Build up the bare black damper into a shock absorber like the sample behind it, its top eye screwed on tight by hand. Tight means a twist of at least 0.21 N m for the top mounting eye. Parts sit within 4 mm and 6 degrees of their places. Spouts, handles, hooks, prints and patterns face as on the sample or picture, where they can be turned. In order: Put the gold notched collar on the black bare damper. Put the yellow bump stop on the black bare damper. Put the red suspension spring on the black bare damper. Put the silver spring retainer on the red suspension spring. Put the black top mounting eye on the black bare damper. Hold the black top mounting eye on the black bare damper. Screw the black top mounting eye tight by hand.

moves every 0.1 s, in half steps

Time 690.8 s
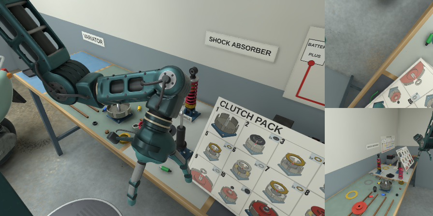C537 R497616331500600500560500580148t500416653i573542653m427542653e445568364

hold
B495500503
B482500511
B466499520
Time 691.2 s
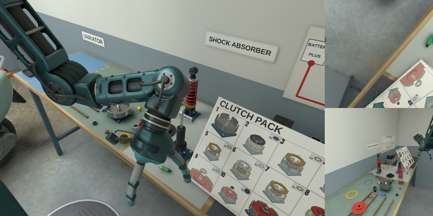C537 R496617331500600499559501581148t500416653i573542653m427542653e443568362

R494498495 B454499528
B450499529
B455499525
B468499519
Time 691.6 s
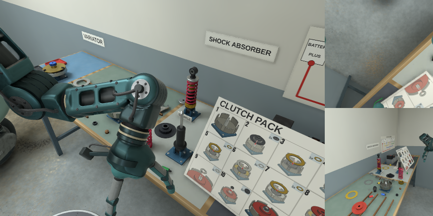C537 R485616321501600501552499585148t500416653i573542653m427542653e432568350

R508502507
hold
hold
hold
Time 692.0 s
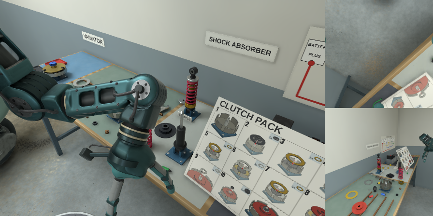C537 R486616323500600500552500586148t500416653i573542653m427542653e430568348

hold
hold
hold
hold
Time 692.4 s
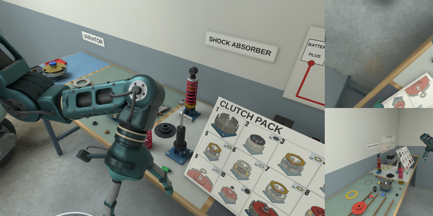C537 R485616321500600500552500586148t500416653i573542653m427542653e430568348

R503502505
hold
hold
R503498508500494497500t500505500i495497500m505497500
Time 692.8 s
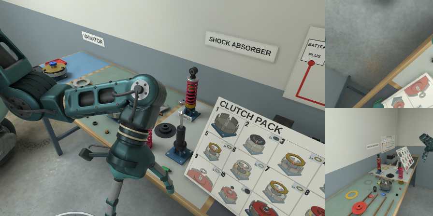C537 R485616322500600500551500586148t500416653i573542653m427542653e430568348

R509498523498486496500t500511500i491495500m509495500
R508498552498480496500t500511500i490494500m510494500
R503498574498474496500t500509500i491495500m509495500
R496496594500466497500t500506500i491495500m509495500
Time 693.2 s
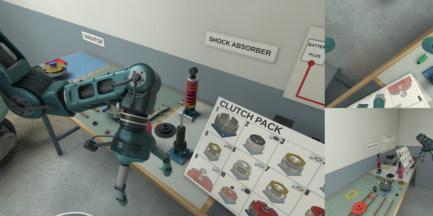C537 R487616333503600499537500593124t500429653i561535653m439535653e427569353

R488496603500460497500t500505500i491495500m509495500
R480496607501458498500t500506500i491495500m509495500
R476496605502458501500t500507500i491495500m509495500
R470496603502456504500t500508500i490495500m510494500
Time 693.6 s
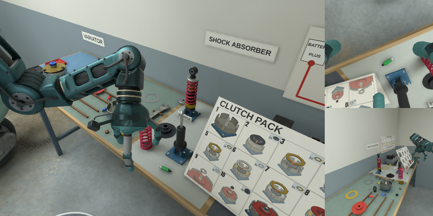C537 R482615356504600500507500600103t500437653i550529653m450529653e419573361

R465496602502454504500t500508500i491495500m509495500
R459498600502454504500t500508500i496498500m504498500
R458498595502454504500t500508500i497498500m503498500
R459496588500456503500t500503500i499500500m501500500
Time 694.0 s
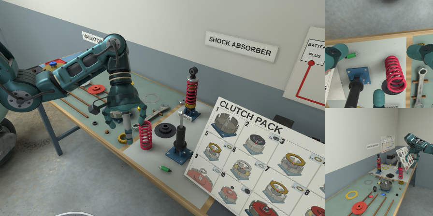C537 R474614376501600501474499596086t500447653i544525653m456525653e412575366

R461496582500458503500t500505499i487493498m513493498
R458500585502454501500t500501500i499500500m501500500
R456508591502450501500t500506499i495497499m505497499
R454528590500452500500t500502500i505503500m495503500
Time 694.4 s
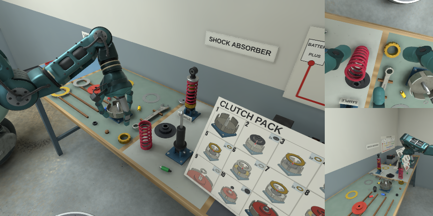C537 R465615394500600500443500582076t500451652i538522652m462522652e406576369

R458552580500458500500i504502500m496502500
R466576561500468500500
R475590542503478500500
R485592524503488500500
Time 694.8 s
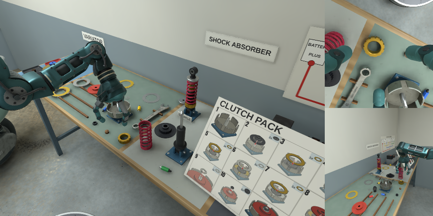C537 R458631406500600500427500568081t500451652i542524652m458524652e401576370

R492582512503494500500
R498560506
R499540502500500500500
R500520500
